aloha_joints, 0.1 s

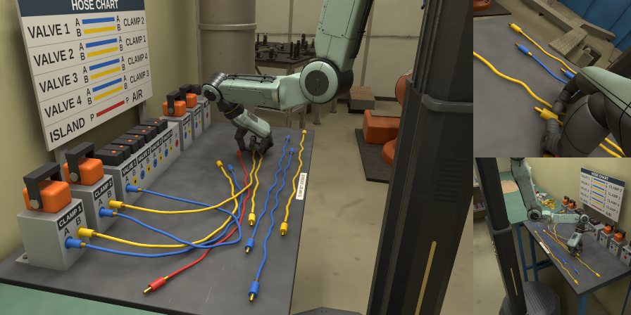R joints 26 3 83 -28 -108 144, 335 -252 -1, 9 -16 -98, -98 -17 -6, 0, tips 23 44 127, 24 71 129, 8 53 77, -14 50 70. Torso joints 830. Base. Camera 154 866 462, 19 -90 -39, -98 -21 0
[0.459, 0.047, 1.452, -0.481, -1.879, 2.514, 0.00, 0.023, 0.044, 0.127, 0.024, 0.071, 0.129, 0.008, 0.053, 0.077, -0.014, 0.050, 0.070, 0.830, 0.000, 0.000, 0.000]

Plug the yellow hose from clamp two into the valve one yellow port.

[0.436, 0.025, 1.522, -0.481, -1.906, 2.489, 0.00, 0.025, 0.064, 0.116, 0.028, 0.051, 0.118, 0.008, 0.054, 0.076, -0.014, 0.050, 0.069, 0.830, 0.000, 0.000, 0.000]
